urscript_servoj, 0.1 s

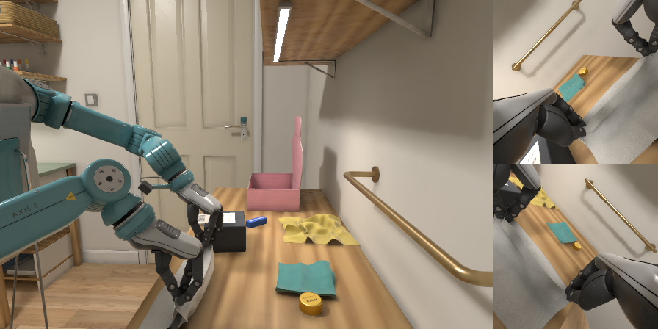R joints 57 26 -58 99 25 -78 50, 568 -102 71, 1 0 -100, 99 14 2, 0, tips 13 40 124, 21 45 124, 4 46 125. L joints 71 31 -78 98 33 -71 62, 571 101 71, 1 0 -100, -99 15 -1, 0, tips 14 -38 124, 21 -48 125, 4 -46 124. Torso joints 260. Base. Camera 704 -545 378, -6 98 -19, 100 6 0
servoj([0.9965, 0.4579, -1.0197, 1.7265, 0.4361, -1.3598, 0.8657]) # right
rq_move(255) # right
set_thumb([0.013, 0.040, 0.124]) # right
set_index([0.021, 0.045, 0.124]) # right
set_middle([0.004, 0.046, 0.125]) # right
servoj([1.2454, 0.5371, -1.3552, 1.7107, 0.5781, -1.2320, 1.0749]) # left
rq_move(255) # left
set_thumb([0.014, -0.038, 0.124]) # left
set_index([0.021, -0.048, 0.125]) # left
set_middle([0.004, -0.046, 0.124]) # left
set_torso([0.260])
set_base([0.000, 0.000, 0.0000])

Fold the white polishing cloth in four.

servoj([1.0009, 0.4371, -1.0243, 1.6506, 0.4306, -1.3054, 0.8449]) # right
set_thumb([0.021, 0.078, 0.102]) # right
set_index([0.017, 0.021, 0.109]) # right
set_middle([0.005, 0.034, 0.117]) # right
servoj([1.2546, 0.5143, -1.3790, 1.6351, 0.5804, -1.1769, 1.0631]) # left
set_thumb([0.020, -0.078, 0.102]) # left
set_index([0.017, -0.021, 0.110]) # left
set_middle([0.006, -0.034, 0.117]) # left
set_torso([0.259])
